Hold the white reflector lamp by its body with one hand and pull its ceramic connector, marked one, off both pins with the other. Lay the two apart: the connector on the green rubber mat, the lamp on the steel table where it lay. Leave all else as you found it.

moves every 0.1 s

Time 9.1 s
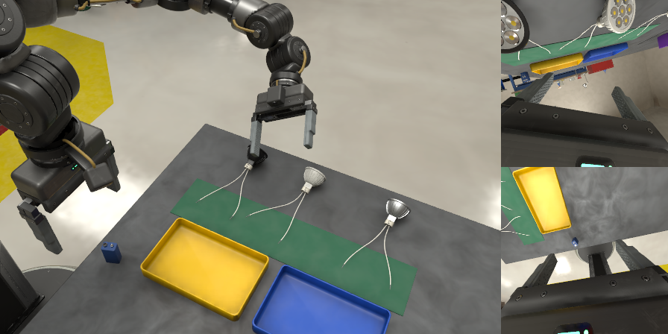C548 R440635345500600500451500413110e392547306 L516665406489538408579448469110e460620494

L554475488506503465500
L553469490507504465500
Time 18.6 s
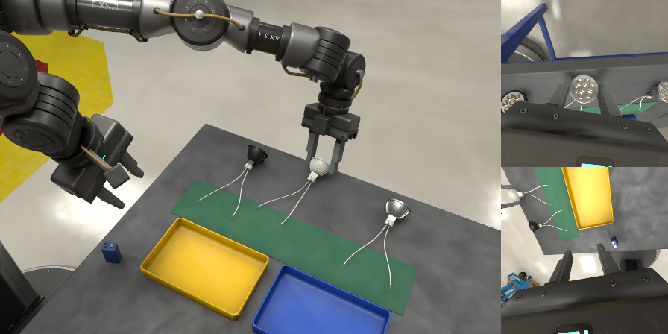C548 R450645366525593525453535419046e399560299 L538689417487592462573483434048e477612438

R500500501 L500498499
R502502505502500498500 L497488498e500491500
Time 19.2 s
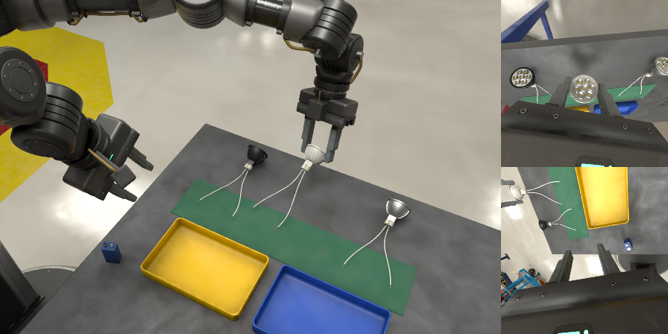C548 R454648373533589533457545422046e401565299 L532674412485592463569483430048e478600441

R509507519508499493500 L460467475503521501500
R507506514506499494500 L456478473504526502500
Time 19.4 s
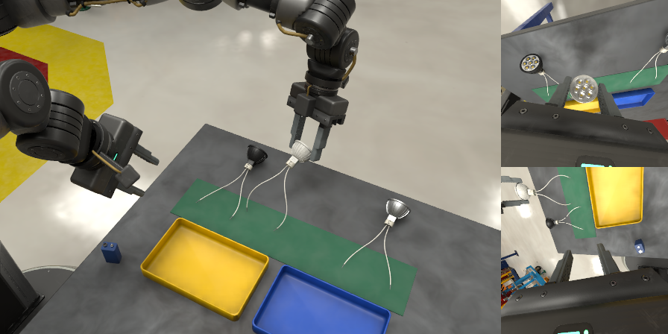C548 R455649377537585538460551424046e403569298 L524668407480593468557485419048e477593445

R505504509504500496500 L455486473504529502500e496472495
R502502504 L455491473504529502500
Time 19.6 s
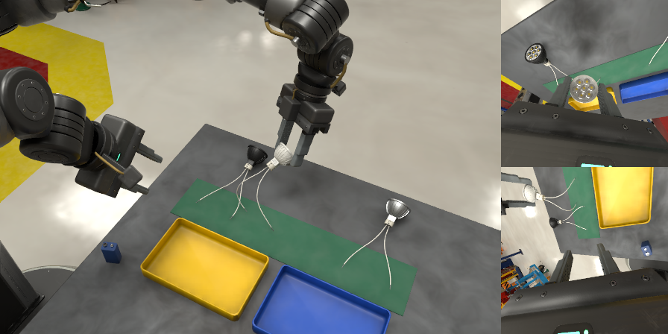C548 R456650379539583540461554425046e404571298 L515666402473593476539488409048e476587444

L454492473503529502500
L455492474503529502500
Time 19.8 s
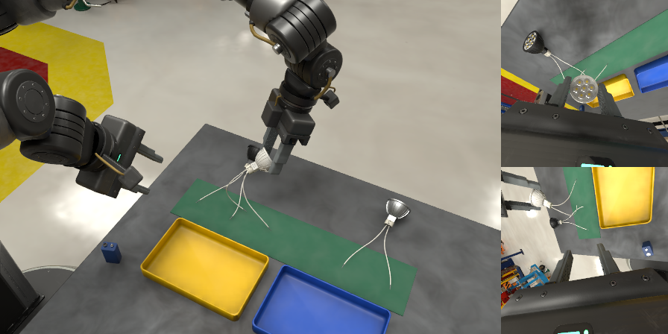C548 R456650379539583540461554425046e404571298 L505664397468593484520491402048e475583442

L457492475504529502500
L458492475504528502500
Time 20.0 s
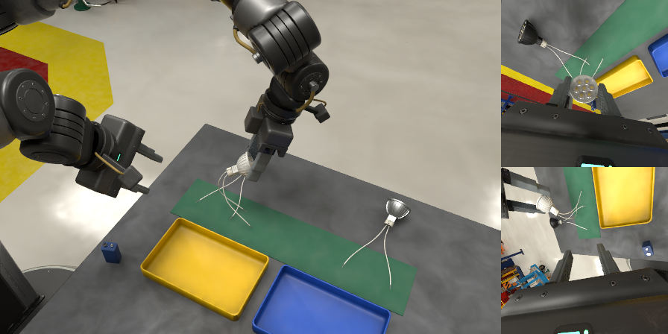C548 R456650379539583540461554425046e404571298 L497663392465593494500494400048e474580437

L457492474504528502500
L457491474503529502500e489476465
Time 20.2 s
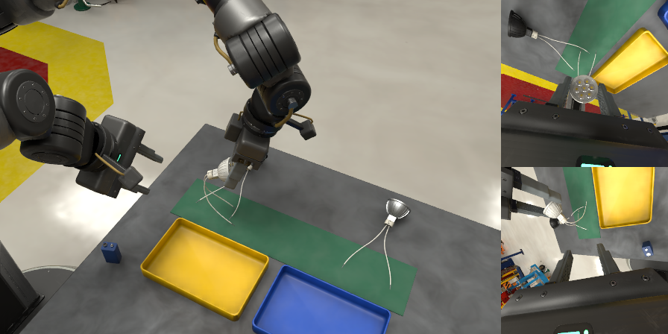C548 R456650379539583540461554425046e404571298 L490661388464593501485496401048e473577431

L459491475503528502500e487477461
R499499500 L461491477504527502500e486481462
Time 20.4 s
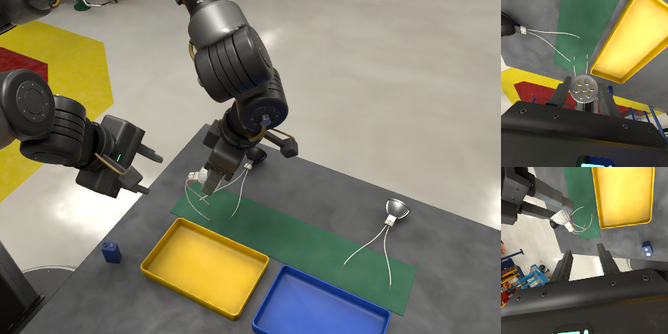C548 R456650379539583540461554425046e404571298 L479659382464593513461498408048e470571424

L463493478504525501500e486486463
L472494482502519501500e488489471
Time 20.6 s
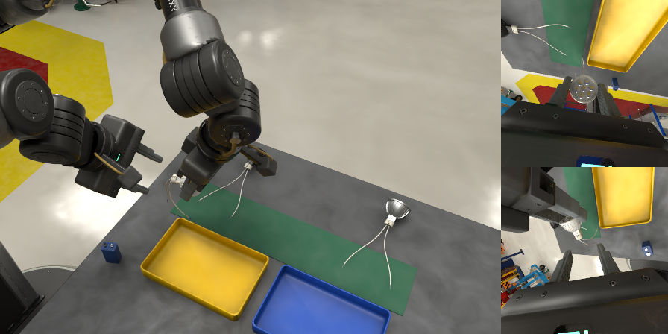C548 R456650379539583540461554425046e404571298 L472658378467592522445500416048e467568416

L481497488501513501500
L491498495501507501500
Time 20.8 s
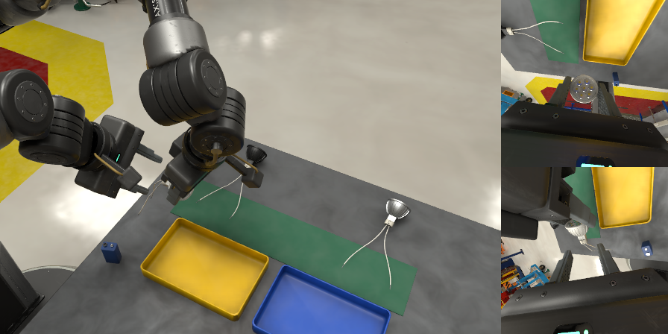C548 R456650379539583540461554425046e404571298 L469657376468592525439501421048e465567412

hold
hold
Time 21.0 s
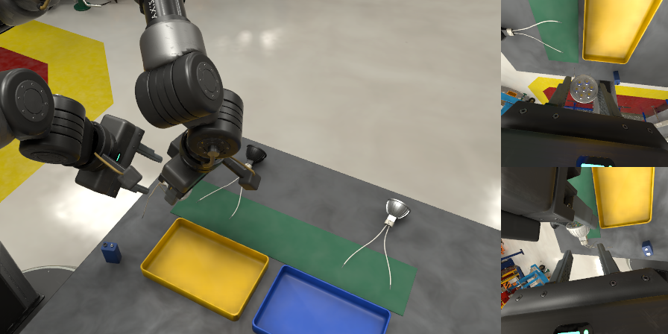C548 R456650379539583540461554425046e404571298 L469657376468591526438501421048e464566410

hold
hold
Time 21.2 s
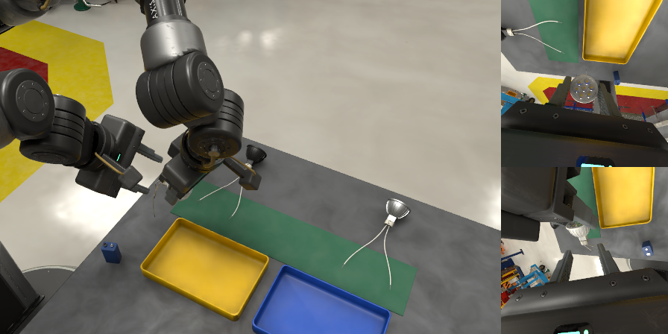C548 R456650379539583540461554425046e404571298 L469657376468591526438501421048e464566411

hold
hold
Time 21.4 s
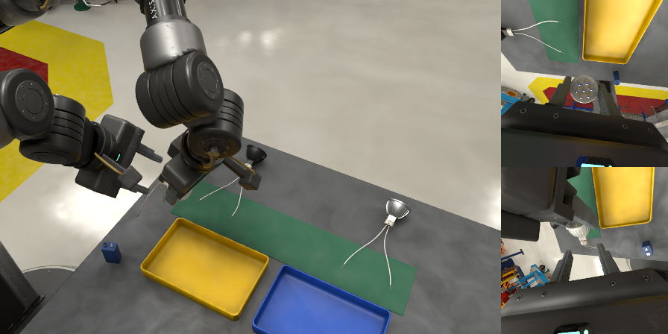C548 R456650379539583540461554425046e404571298 L469657376468591526438501421048e464566411

hold
R502507504500499500500
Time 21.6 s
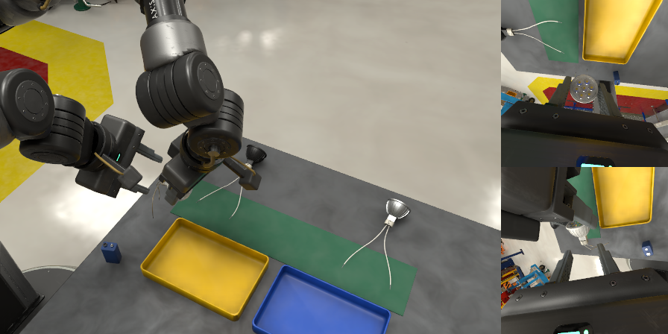C548 R456650379539583540461554425046e404571298 L469657376468591526438501421048e464566411

R504514508500497499500
R506517510
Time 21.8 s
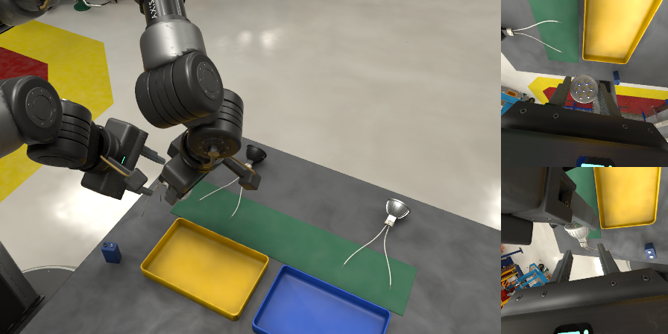C548 R457654381538583541463554424046e405573299 L469657376468591526438501421048e464566411

R506516509500498500500
R506514507
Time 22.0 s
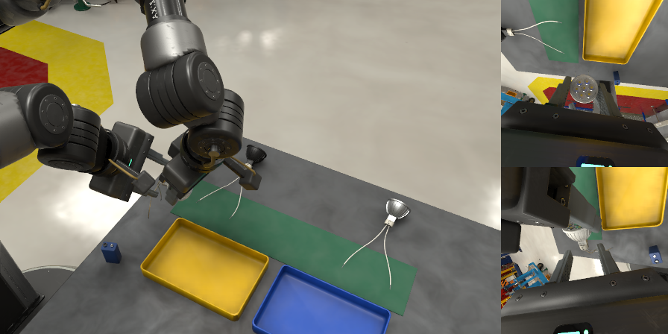C548 R459657382538583541464554424046e407576301 L469657376468591526438501421048e464566411

R504511506
R502506503
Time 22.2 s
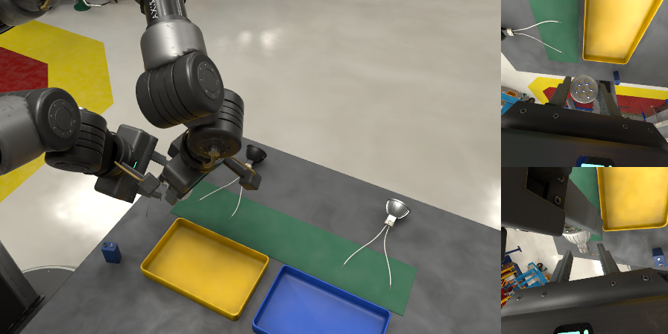C548 R460659384538583541464554424046e408578303 L469657376468591526438501421048e464566411

R501502501
hold
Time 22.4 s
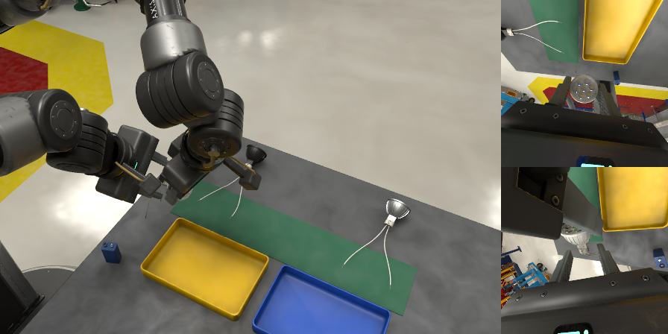C548 R460659384538583541464554424046e408579303 L469657376468591526438501421048e464566411

hold
hold
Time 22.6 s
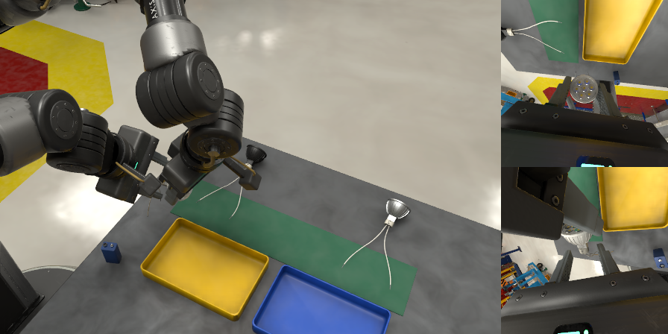C548 R460659384538583541464554424046e408579303 L469657376468591526438501421048e464566411

hold
R499500500500500500460
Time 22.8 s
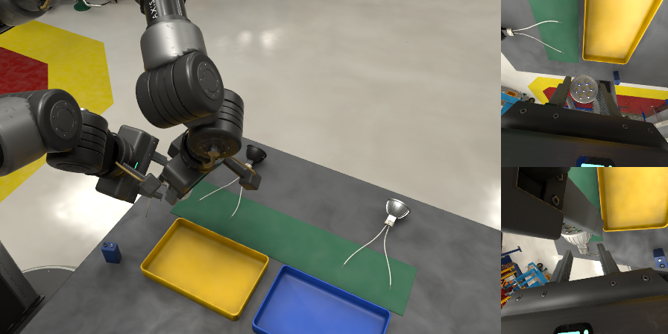C548 R460659384538583541464554424046e408579303 L469657376468591526438501421048e464566411

R499500500500500500460
R500500500500500500460
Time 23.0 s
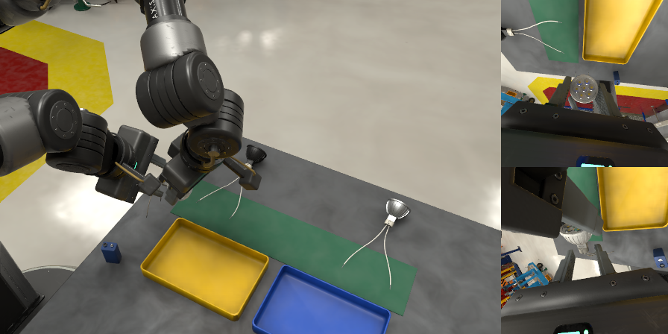C548 R460659384538583541464554424031e408579303 L469657376468591526438501421048e464566411

R500500500500500500462
hold
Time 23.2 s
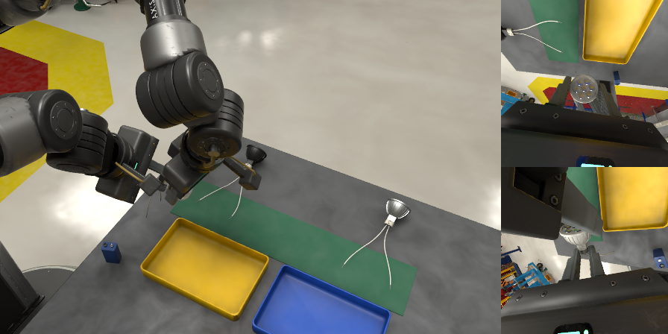C548 R460659384538583541464554424016e408579303 L469657376468591526438501421048e464566411

hold
R499500501
R496501503
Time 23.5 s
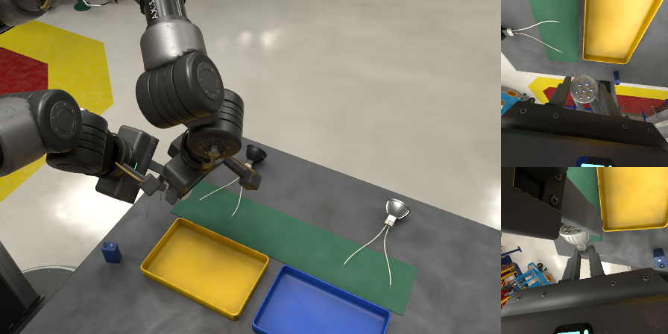C548 R460659384538583541464554424016e408579303 L469657376468591526438501421048e464566411

R493502505 L500499499
R491503507
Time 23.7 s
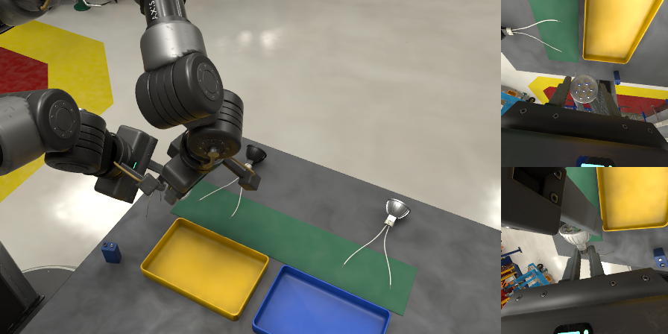C548 R459659384539583540464554424016e408579303 L468657376468591526438501421048e464567410

R489504509
R486505510
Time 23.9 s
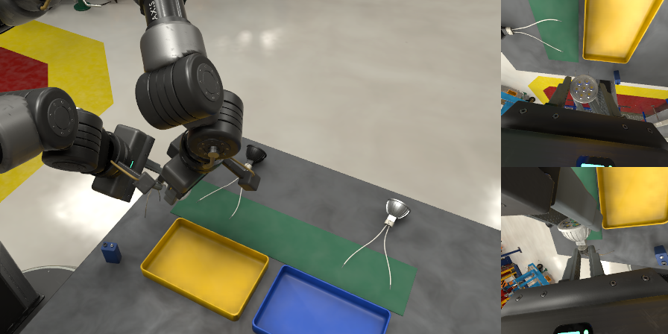C548 R457660386538583541464554424016e408579304 L469657376468591526438501421048e464566410

R489504507
hold
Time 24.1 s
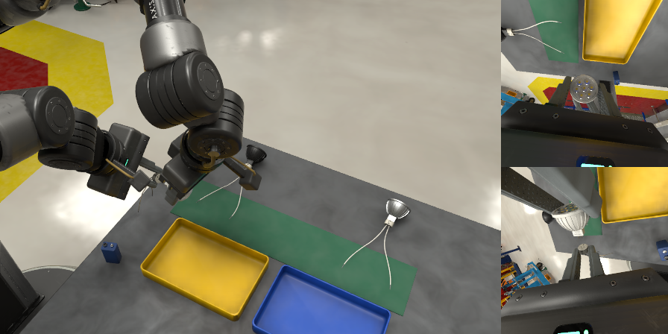C548 R455661387538583541464554424016e408579305 L469657376468591526438501421048e464566410

hold
R500500500
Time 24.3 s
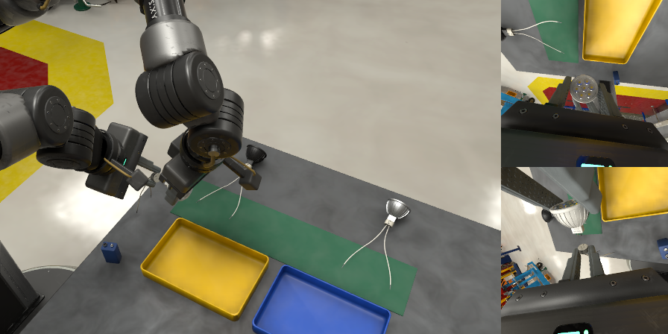C548 R455661388538583541464554424016e409579305 L469657376468591526438501421048e464566410

hold
hold
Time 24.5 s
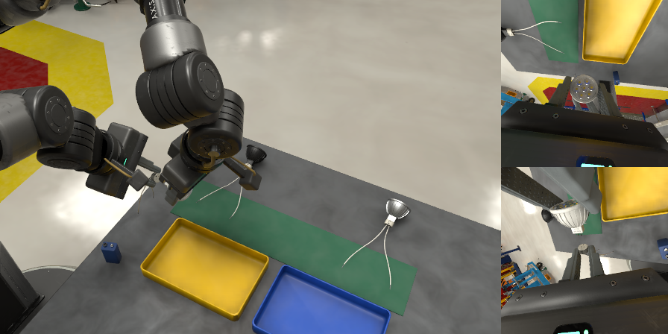C548 R455661388538583541464554424016e409579305 L469657376468591526438501421048e464566410

hold
hold
